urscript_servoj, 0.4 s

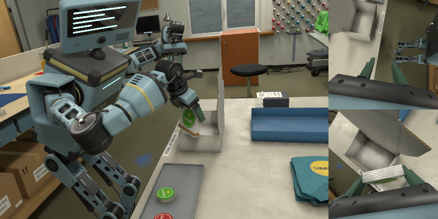R joints 110 41 -62 100 91 -84 9, 561 -140 1021, 21 43 -88, 76 -63 -13, 95. L joints 119 71 -59 119 -55 91 -33, 389 257 1098, 1 -52 -86, -100 0 0, 46. Torso joints 381. Base. Camera 787 -1050 1412, -32 87 -36, 95 30 -12
servoj([1.9253, 0.7148, -1.0869, 1.7432, 1.5804, -1.4726, 0.1554]) # right
rq_move(35) # right
servoj([2.0815, 1.2476, -1.0282, 2.0825, -0.9582, 1.5935, -0.5811]) # left
rq_move(147) # left
set_torso([0.381])
set_base([0.000, 0.000, 0.0000])

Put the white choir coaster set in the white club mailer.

servoj([2.0231, 0.5636, -1.1904, 1.7473, 1.4536, -1.5402, 0.5958]) # right
rq_move(44) # right
servoj([2.0788, 1.2495, -1.0293, 2.0842, -0.9590, 1.5912, -0.5826]) # left
set_torso([0.382])
set_base([0.000, 0.000, -0.0001])
